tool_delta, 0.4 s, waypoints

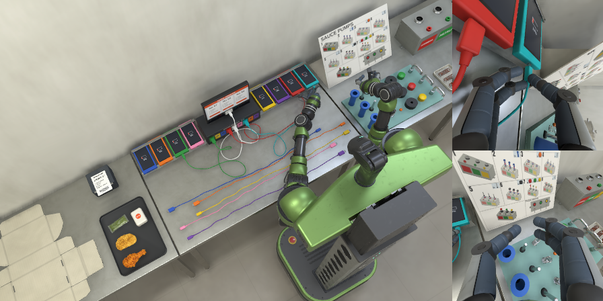R 523 1609 1137, 13 52 84, 96 -27 3, 20, tips 0 -19 145, 12 17 146, -12 18 146. L 301 1792 1193, 21 42 88, 50 -82 27, 3, tips 0 9 145, 12 -16 146, -12 -7 143. Base. Camera 2608, -9 90 43, 100 10 0

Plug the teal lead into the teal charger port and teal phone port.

R500500500500500500499t500499500i500499500m500500500 L506500504500501500497t500489496i500500500m500526482 B500500500
